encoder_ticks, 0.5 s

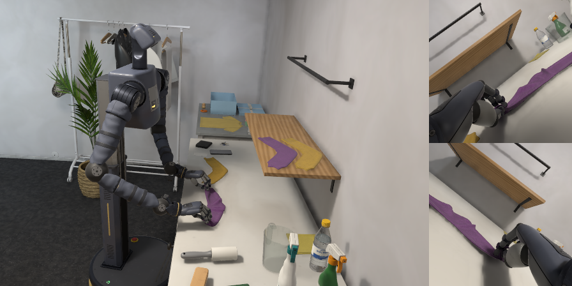R joints -17 33 -16 86 0 16 24, 453 -279 132, 60 23 -77, 71 28 64, 0, tips 6 55 118, 21 44 122, 5 62 129, -13 49 122, -28 51 109. L joints -6 15 -58 87 -85 -54 105, 402 8 133, 64 -2 -77, -77 2 -64, 0, tips 14 -47 121, 24 -55 125, 4 -56 125, -13 -51 122, -27 -52 109. Torso joints 831. Base. Camera 683 -1699 1042, -14 93 -35, 98 17 6
1857,2421,1864,3032,2045,2235,2325,0,6,55,118,21,44,122,5,62,129,-13,49,122,-28,51,109,1980,2215,1385,3032,1086,1428,3246,0,14,-47,121,24,-55,125,4,-56,125,-13,-51,122,-27,-52,109,831,0,0,2048

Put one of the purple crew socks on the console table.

1846,2412,1868,3044,2042,2229,2316,0,15,42,123,21,54,125,4,56,124,-13,56,122,-28,59,109,1977,2212,1382,3031,1081,1424,3247,0,16,-42,122,21,-54,124,4,-56,124,-13,-57,122,-27,-58,109,831,0,0,2048
